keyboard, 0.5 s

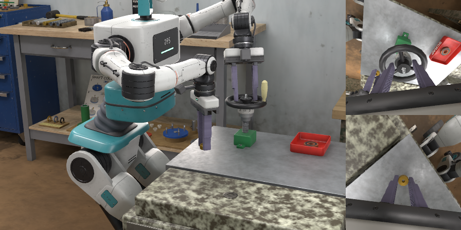R 88 598 1565, 0 100 0, -30 0 95, 29. L 235 487 1706, 2 93 -35, 100 0 5, 52. Base. Camera 648, -1 30 95, 100 2 0

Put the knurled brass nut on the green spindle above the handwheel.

R> d39 r102 w35 x10 L> d6 r46 w16
